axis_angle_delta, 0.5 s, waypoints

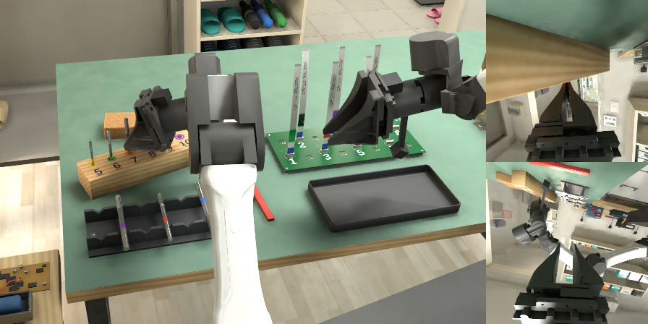R 418 -34 163, 26 94 -21, -96 24 -13, 25. L 652 248 64, 53 78 -34, -83 56 -1, 6. Camera -244 478 721, 71 -37 -60, -43 -90 5

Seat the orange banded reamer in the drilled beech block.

right position: 0.0 0.0 0.0; rotation: 0.12 -0.57 -0.81 0.1
left rotation: -0.24 -0.35 0.91 0.2; gripper: 0.0
